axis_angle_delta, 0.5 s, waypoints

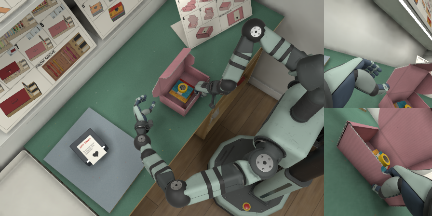R 443 -20 814, 2 0 -100, 100 1 2, 0, tips 13 36 102, 16 45 103, 4 46 103, -11 46 102. L 585 192 948, 2 -98 -20, -100 -2 -2, 35, tips 13 -15 104, 18 -63 105, 3 -63 105, -10 -64 102. Base. Camera 174 569 2119, 27 -30 -92, -81 -59 -4

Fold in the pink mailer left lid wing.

right position: 0.0 0.0 -1.4; rotation: -0.19 0.97 -0.14 0.7; thumb: 0.6 3.1 -2.1; index: 0.0 -1.9 -1.0; middle: 0.0 -1.0 -0.5; ring: 0.1 -0.7 -0.3
left position: 0.2 0.0 -0.2; rotation: -0.74 0.09 0.67 0.4; gripper: 3.5; thumb: 0.0 0.0 0.0; index: 0.0 0.0 0.0; middle: 0.0 0.0 0.0; ring: 0.0 0.0 0.0
base: 0.0 0.0 0.0
